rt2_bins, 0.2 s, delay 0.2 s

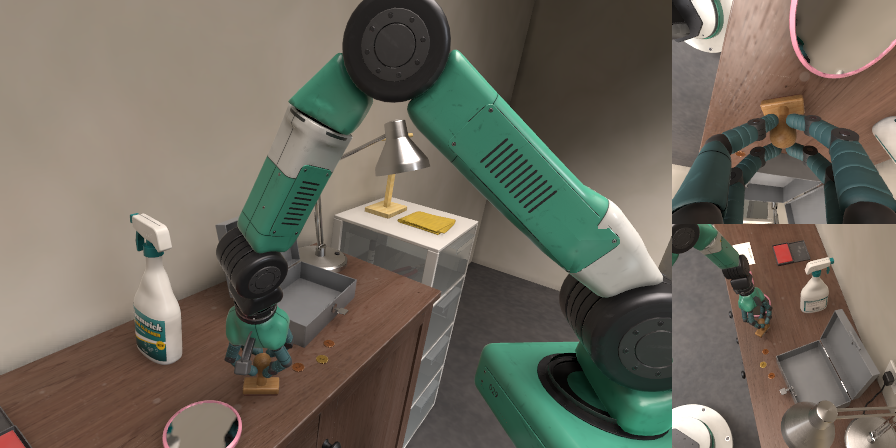R 461 -242 66, -8 -36 -93, 98 -21 0, 7, tips 18 -13 144, 18 10 144, -18 10 144, -18 -11 144. Camera 472 326 534, -18 -92 -34, -98 16 10

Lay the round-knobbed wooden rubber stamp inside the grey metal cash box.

0 128 128 128 128 128 128 210 128 129 128 128 128 128 128 127 128 128 128 128
